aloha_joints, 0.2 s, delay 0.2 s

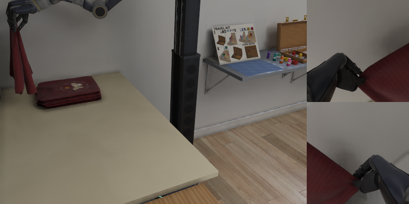R joints 14 59 -13 49 22 -47 -12, 792 -259 1237, 42 3 -91, 91 8 42, 2, tips 12 34 125, 21 50 126, 4 52 126, -13 48 122, -28 49 109. L joints -8 89 -108 36 42 -49 79, 775 -28 1237, 41 4 -91, -91 -8 -41, 1, tips 20 -33 125, 21 -51 126, 2 -48 126, -13 -47 122, -28 -49 109. Torso joints 820. Base. Camera 660 1410 1505, -33 -83 -45, -93 37 0
[-0.143, 1.557, -1.878, 0.632, 0.741, -0.846, 1.376, 0.01, 0.020, -0.033, 0.125, 0.021, -0.051, 0.126, 0.002, -0.048, 0.126, -0.013, -0.047, 0.122, -0.028, -0.049, 0.109, 0.243, 1.035, -0.224, 0.862, 0.383, -0.813, -0.203, 0.02, 0.012, 0.034, 0.125, 0.021, 0.050, 0.126, 0.004, 0.052, 0.126, -0.013, 0.048, 0.122, -0.028, 0.049, 0.109, 0.820, 0.000, 0.000, 0.000]

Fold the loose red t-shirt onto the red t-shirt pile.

[-0.182, 1.526, -1.869, 0.517, 0.730, -0.747, 1.333, 0.00, 0.019, -0.066, 0.110, 0.019, -0.031, 0.116, 0.005, -0.039, 0.121, -0.013, -0.048, 0.122, -0.028, -0.049, 0.109, 0.235, 1.044, -0.219, 0.821, 0.351, -0.752, -0.175, 0.00, 0.019, 0.068, 0.109, 0.019, 0.031, 0.116, 0.005, 0.041, 0.121, -0.013, 0.047, 0.122, -0.028, 0.049, 0.109, 0.821, 0.000, 0.000, 0.000]
